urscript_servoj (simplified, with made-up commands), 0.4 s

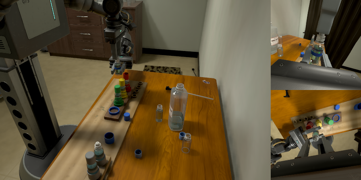R joints 114 -5 -107 97 -68 21 11, 457 34 234, 0 0 -100, 2 -100 0, 41. L joints 54 42 -96 109 11 16 -126, 459 16 159, 17 -99 0, -99 -17 1, 29. Torso joints 705. Base. Camera 794 -728 590, -26 79 -55, 95 31 -2
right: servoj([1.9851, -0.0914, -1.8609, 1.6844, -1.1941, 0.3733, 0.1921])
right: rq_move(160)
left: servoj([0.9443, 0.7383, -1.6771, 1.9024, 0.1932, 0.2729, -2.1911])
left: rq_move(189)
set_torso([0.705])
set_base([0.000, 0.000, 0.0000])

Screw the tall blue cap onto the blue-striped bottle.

right: servoj([2.0574, -0.0139, -1.8743, 1.6863, -1.2032, 0.4483, 0.0742])
left: servoj([0.9454, 0.7388, -1.6768, 1.9037, 0.1922, 0.2715, -2.1892])
left: rq_move(210)
set_base([0.000, 0.000, 0.0002])
